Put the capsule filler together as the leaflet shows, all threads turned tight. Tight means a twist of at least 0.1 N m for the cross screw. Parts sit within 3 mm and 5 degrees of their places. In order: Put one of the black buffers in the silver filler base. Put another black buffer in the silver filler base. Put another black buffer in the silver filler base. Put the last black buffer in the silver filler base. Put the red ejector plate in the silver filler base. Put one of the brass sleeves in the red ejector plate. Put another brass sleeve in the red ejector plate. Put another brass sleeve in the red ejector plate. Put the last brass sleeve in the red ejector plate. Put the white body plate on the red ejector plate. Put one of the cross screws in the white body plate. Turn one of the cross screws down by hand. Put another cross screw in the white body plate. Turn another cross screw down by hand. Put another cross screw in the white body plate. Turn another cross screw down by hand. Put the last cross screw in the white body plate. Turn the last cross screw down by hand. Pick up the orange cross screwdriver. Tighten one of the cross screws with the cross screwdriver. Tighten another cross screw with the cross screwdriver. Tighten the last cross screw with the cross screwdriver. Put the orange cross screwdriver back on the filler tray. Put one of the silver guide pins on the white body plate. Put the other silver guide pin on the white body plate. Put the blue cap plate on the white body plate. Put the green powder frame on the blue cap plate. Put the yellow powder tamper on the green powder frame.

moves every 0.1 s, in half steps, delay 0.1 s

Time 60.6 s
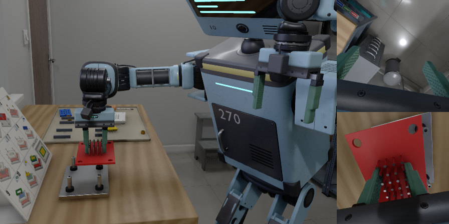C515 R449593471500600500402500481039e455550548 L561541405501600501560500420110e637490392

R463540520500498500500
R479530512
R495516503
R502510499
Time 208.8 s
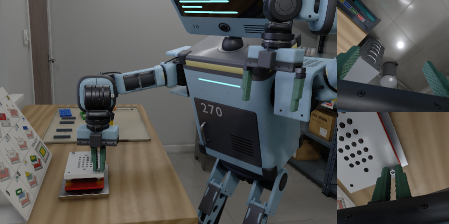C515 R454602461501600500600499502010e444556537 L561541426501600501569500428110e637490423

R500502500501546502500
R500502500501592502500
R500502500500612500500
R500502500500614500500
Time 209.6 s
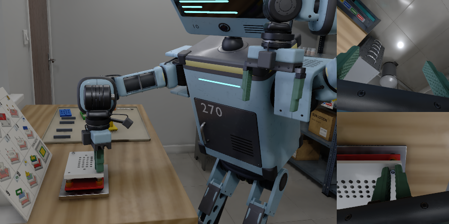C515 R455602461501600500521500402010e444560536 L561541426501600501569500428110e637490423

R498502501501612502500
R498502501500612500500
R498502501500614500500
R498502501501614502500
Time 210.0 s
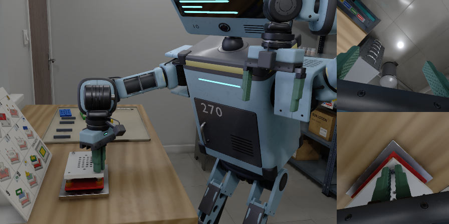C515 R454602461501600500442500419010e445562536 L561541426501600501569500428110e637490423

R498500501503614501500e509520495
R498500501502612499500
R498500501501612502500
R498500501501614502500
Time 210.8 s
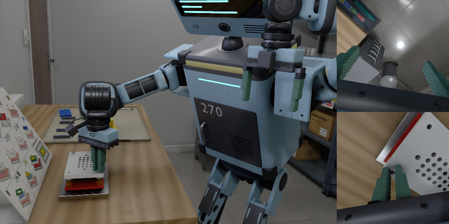C515 R454603461500600500425500566010e448569535 L561541426501600501569500428110e637490423

R500500500501612502500
R500500500501614502500e515524493
R500500500500614500500
R500500500500612500500
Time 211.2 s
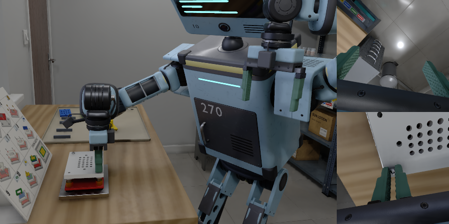C515 R454603461500600500500500600010e451574533 L561541426501600501569500428110e637490423

R500500500500612500500
R500500500502612499500e510514494
R500500500502614499500e504506495
R500500500501598502510e496494500
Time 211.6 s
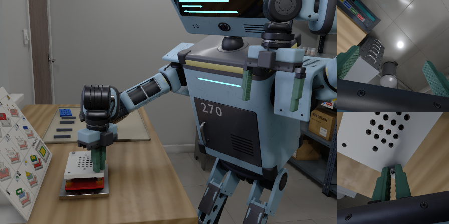C515 R454603461501600500566499575010e453577533 L561541426501600501569500428110e637490423

R502500499500520500507e475462513
R502500499500436500500e459426520
R498500501500396500500e457410522
R499500503499388498500e472430515
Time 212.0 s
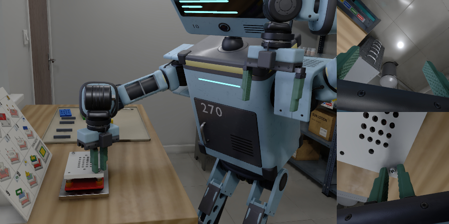C515 R454603461500600500564500577017e448569535 L561541426501600501569500428110e637490423

R499500503501386497500
R500500500499386498500
R500500500499388498500
R500498500499388498500
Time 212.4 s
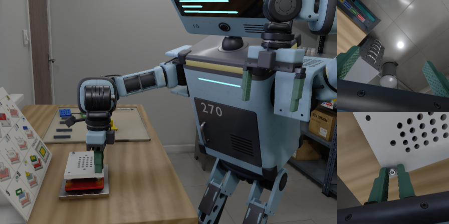C515 R454603461500600500486500599017e444559537 L561541426501600501569500428110e637490423

R500500500500386500500
R500500500500386500500
R500500500499388498500
R500500500499388498500
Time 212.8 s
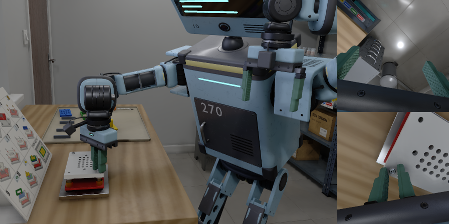C515 R454603461500600501417500555017e444557536 L561541426501600501569500428110e637490423

R500500500497386499500
R500500500497386499500
R500500500500388500500
R500500500500388500500
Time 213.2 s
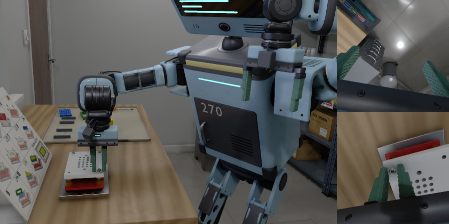C515 R454603461500600500406500466017e443555537 L561541426501600501569500428110e637490423

R500500500499386498500
R500500500499386498500
R500500500500388500500
R500500500500388500500
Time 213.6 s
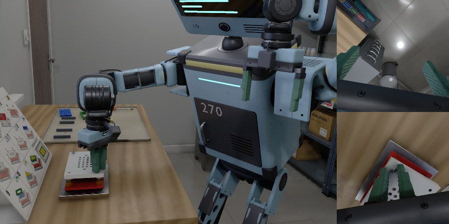C515 R454603461500600500463500407017e443553537 L561541426501600501569500428110e637490423

R500500500499386498500
R500500500499386498500
R500500500500388500500
R500500500500388500500
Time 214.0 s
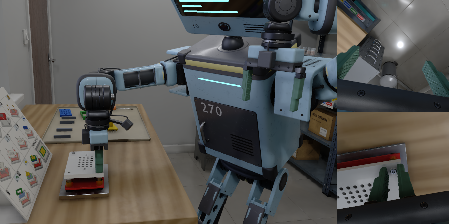C515 R454603461500600500544500410017e443552537 L561541426501600501569500428110e637490423

R500500500499386498500
R500500500499386498500
R500500500500388500500
R500500500500396500500
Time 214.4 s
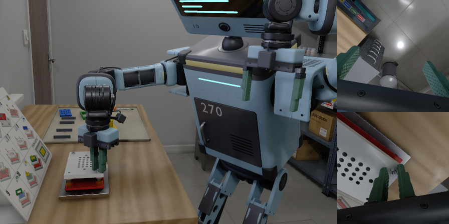C515 R454603461500600500596500473017e443551537 L561541426501600501569500428110e637490423

R500500500500432500500
hold
hold
hold
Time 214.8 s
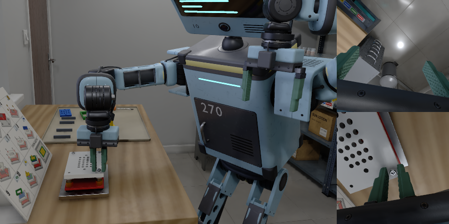C515 R454603461500600500600500502017e443551537 L561541426501600501569500428110e637490423

R499500498500546500484
R499500498500592500500
R500500500500612500500
R498500501500614500500
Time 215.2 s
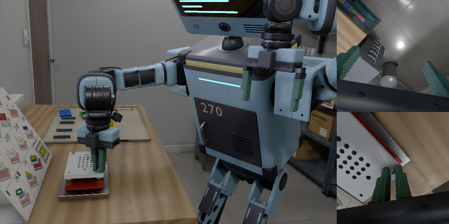C515 R454603461501600500592500460010e443551537 L561541426501600501569500428110e637490423

R498500501501614502500e500498500
R498500501501614502500
R498500501501614502500
R498500501501612502500
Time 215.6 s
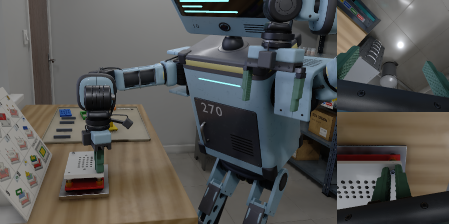C515 R455603461500600500521500402010e443552537 L561541426501600501569500428110e637489423

R498500501501612502500
R498500501503614501500
R498498501503614501500
R498498501501612502500
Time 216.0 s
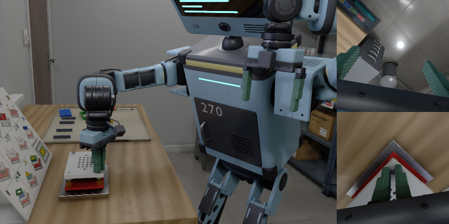C515 R455603461501600500442501419010e443554537 L561541426501600501569500428110e637489423

R498498501501612502500
R499498503501614502500
R499498503501614502500
R499498503501614502500
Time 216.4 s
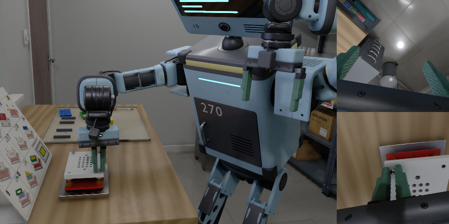C515 R454603460500600500402500479010e444555537 L561541426501600501569500428110e637489423

R499498503501614502500
R499498503503612501500
R499498503503612501500
R499498503501612502500
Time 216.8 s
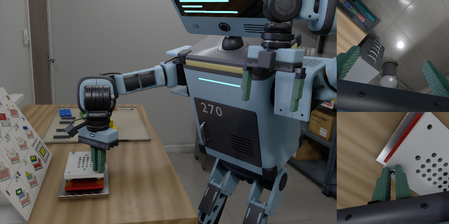C515 R454603461501600500425500567010e444558537 L561541426501600501569500428110e637489423

R501498502501612502500e500502500
R501498502502614499500
R501498502502614499500
R501498502501612502500
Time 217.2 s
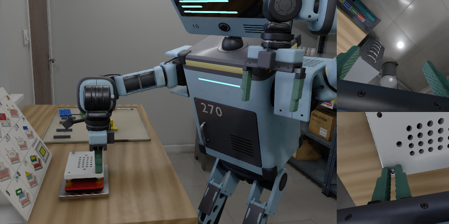C515 R454603461501600500500500600010e444559537 L561541426501600501569500428110e637490423

R501498502501612502500
R501498502502614499500
R500498500502614499500
R500498500501598502510
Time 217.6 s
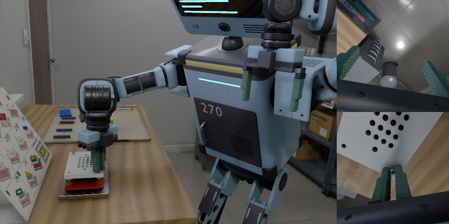C515 R454603461501600500567500574010e445561537 L561541426501600501569500428110e637490423

R500498500500520500506
R500498500499436498500
R500500500500394500500
R500500500500386500500
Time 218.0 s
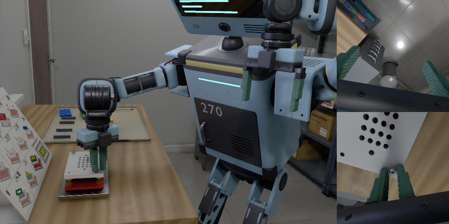C515 R454603461501600500564500577016e445562536 L561541426501600501569500428110e637490423

R500500500500388500500
R501502502500388500500
R500500500499386498500
R500500500499386498500
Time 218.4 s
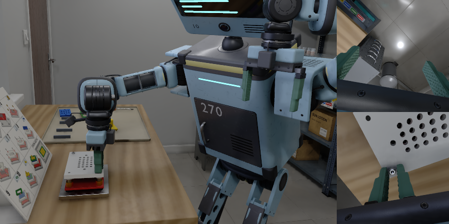C515 R454603461500600500475500597016e444559537 L561541426501600501569500428110e637490423

R500500500499388498500
R500500500500388500500
R500500500500386500500
R500500500499386498500
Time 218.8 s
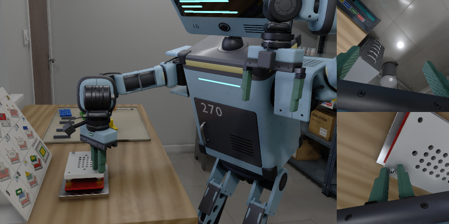C515 R454603461500600501417500556016e444557537 L561541426501600501569500428110e637490423

R500500500499388498500
R498500501497388499500
R500500500497386499500
R500498500500386500500
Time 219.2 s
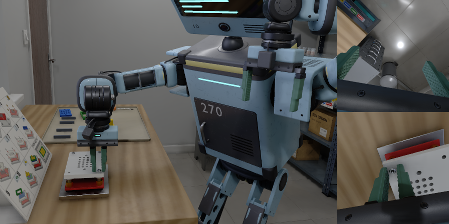C515 R454603461500600500403500475016e443555537 L561541426501600501569500428110e637490423

R502500499500388500500
R502500499499388498500
R500500500499386498500
R498500501500386500500
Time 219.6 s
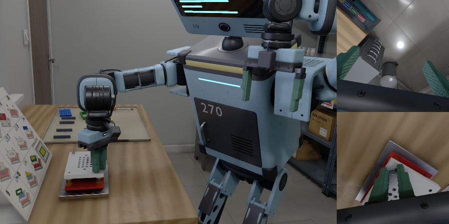C515 R454603461501600500463500407016e443553537 L561541426501600501569500428110e637490423

R498500501500388500500
R500500500499388498500
R500500500499386498500
R500500500500386500500
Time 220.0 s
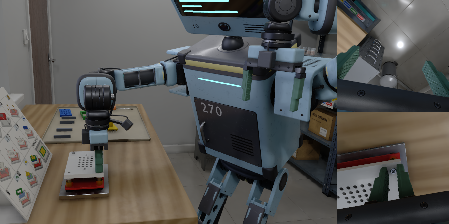C515 R454603461501600500534500406016e443552537 L561541426501600501569500428110e637490423

R500500500500388500500
R502500499499388498500
R500500500499386498500
R498500501500394500500
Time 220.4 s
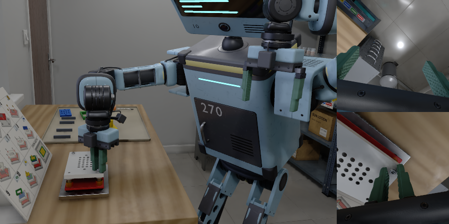C515 R454603461501600500593499463016e443551537 L561541426501600501569500428110e637490423

R500500500500434500500
R502500499500476500500
R500500500
hold
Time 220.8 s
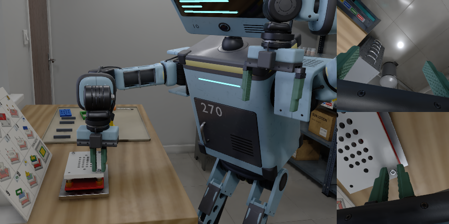C515 R454603461500600500600500502016e443551537 L561541426501600501569500428110e637490423

R500498500500508500485
R500500500500546500500
R499500498500588500500
R499500498501608502500
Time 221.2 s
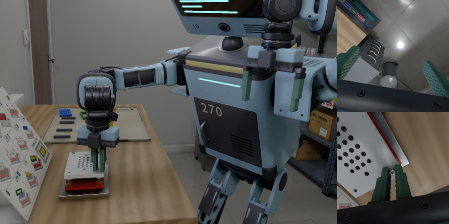C515 R454603461501600500598499479010e443551537 L561541426501600501569500428110e637490423

R499500498501612502500
R497500499501614502500e498498501
R497500499501614502500
R497500499501614502500
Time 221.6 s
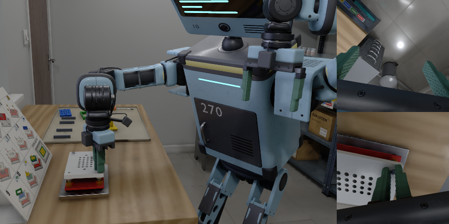C515 R455603461501600500551500414010e443552537 L561541426501600501569500428110e637490423

R497500499501614502500
R498498501501614502500
R497498502501612502500
R497498502501612502500
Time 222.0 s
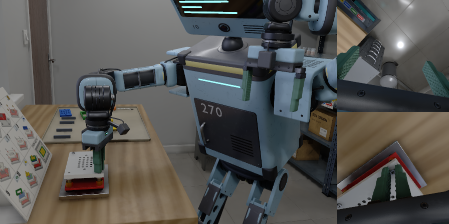C515 R455603461501600500460500408010e443553537 L561541426501600501569500428110e637490423

R497498502501614502500
R497498502503614501500
R498498504503614501500
R498498504503614501500
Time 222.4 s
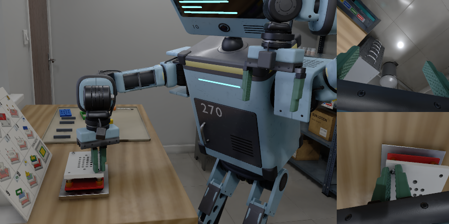C515 R454603460501600499405501469010e443555537 L561541426501600501569500428110e637490423

R498498504503612501500
R499498503504612502500
R499498503504614502500
R500498504501614502500
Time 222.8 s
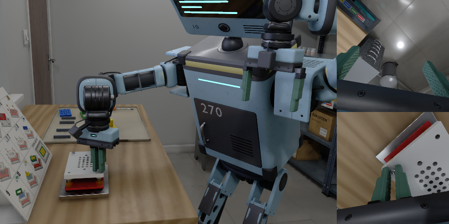C515 R454603460501600500413500549010e444557536 L561541426501600501569500428110e637490423

R500498504501612502500
R500498504503612501500
R501498502502614499500
R501498502502614499500
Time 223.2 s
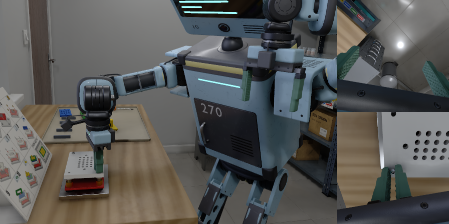C515 R454603461500600500479500598010e444559537 L561541426501600501569500428110e637490422

R501498502503612501500
R501498502503612501500
R501498502501614502500
R501498502500612500500
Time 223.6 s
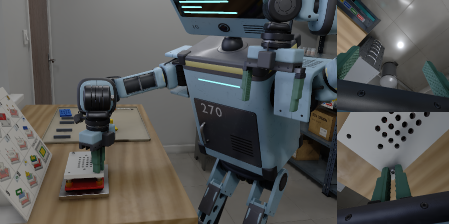C515 R454603461500600500558500581010e445562536 L561541426501600501569500428110e637490423

R502498499500598500510e502504499
R502498499500520500506
R500498500500436500500
R498500501500394500500
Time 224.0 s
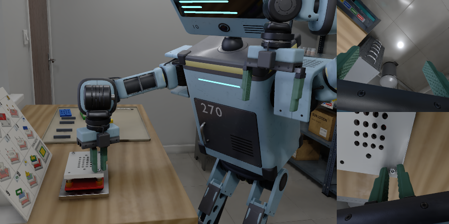C515 R454603461500600500571500570016e445561536 L561541426501600501569500428110e637490423

R500500500499388498500
R500500500499388498500
R500500500500388500500
R500500500500386500500
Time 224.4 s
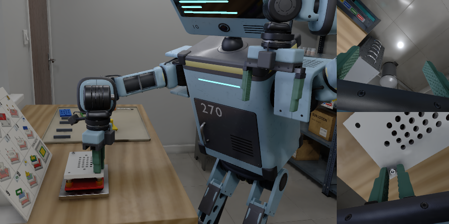C515 R454602461500600500496500600016e444559536 L561541426501600501569500428110e637490423

R500502500499386498500
R498500501499388498500
R498500501500388500500
R500500500498386501500
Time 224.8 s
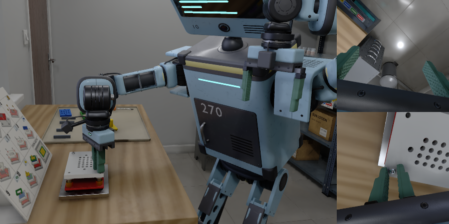C515 R454603461500600501423500564016e444557537 L561541426501600501569500428110e637490423

R502500499499386498500
R500500500499388498500
R500500500499388498500
R500498500499388498500
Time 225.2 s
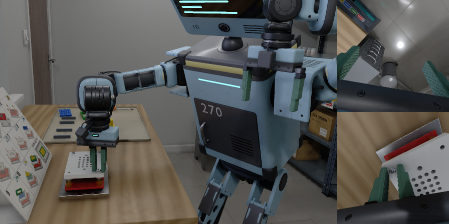C515 R454603461501600500401501486016e443555537 L561541426501600501569500428110e637490423

R500498500500386500500
R500500500500386500500
R500502500499388498500
R500500500499388498500
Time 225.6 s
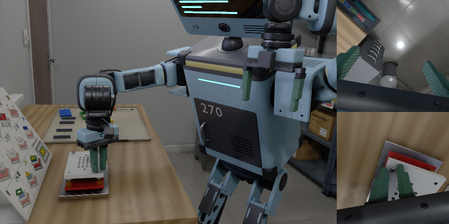C515 R454603461500600500444501417016e443554537 L561541426501600501569500428110e637490423

R500500500499386498500
R500500500499386498500
R500500500499388498500
R500500500498388501500
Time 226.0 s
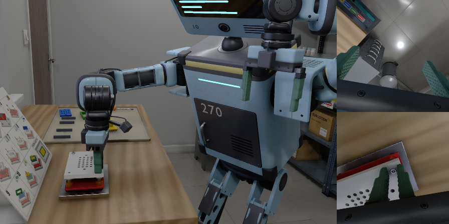C515 R454603461501600500525500403016e443552537 L561541426501600501569500428110e637490423

R500500500498386501500
R500500500500386500500
R500500500501388497500
R500500500499388498500
